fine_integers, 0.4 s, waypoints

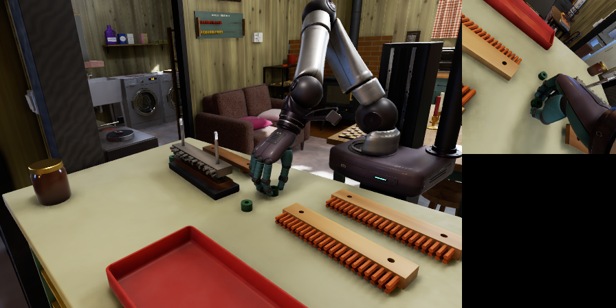R 479 0 971, 0 0 -100, 100 0 0, 24, tips 15 28 124, 21 67 125, 3 66 126, -12 62 122, -27 64 109. Base. Camera 916 449 1294, -54 -77 -35, -81 59 -4
47892,-29,97050,22168,22242,-23,2362,1539,2808,12431,2070,6709,12522,305,6631,12585,-1229,6153,12172,-2748,6355,10949,0,0,0

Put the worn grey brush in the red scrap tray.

48878,-1853,109917,22123,22355,16,6621,1543,604,12429,2071,8753,12522,411,8785,12499,-1235,8750,12194,-2737,8907,10919,10,0,3
